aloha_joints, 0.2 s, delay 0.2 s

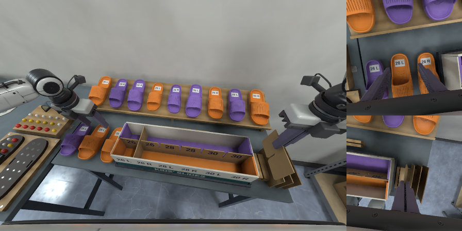R joints 101 82 -99 126 -88 90 -128, 345 -352 168, 1 0 -100, -14 -99 0, 2. L joints 72 65 -80 102 77 -76 28, 487 348 88, 17 -3 -99, -15 -99 0, 77. Torso joints 390. Base. Head 0 50. Camera 147 0 555, 64 0 -77, 0 -100 0
[1.250, 1.141, -1.395, 1.774, 1.338, -1.330, 0.492, 0.60, 1.762, 1.429, -1.732, 2.199, -1.542, 1.571, -2.229, 0.01, 0.390, 0.000, 0.000, 0.000, 0.001, 0.873]

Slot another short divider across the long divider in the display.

[1.256, 1.143, -1.392, 1.776, 1.343, -1.338, 0.491, 0.60, 1.896, 1.165, -1.781, 2.206, -1.421, 1.570, -1.972, 0.00, 0.387, 0.000, 0.000, 0.000, 0.002, 0.873]
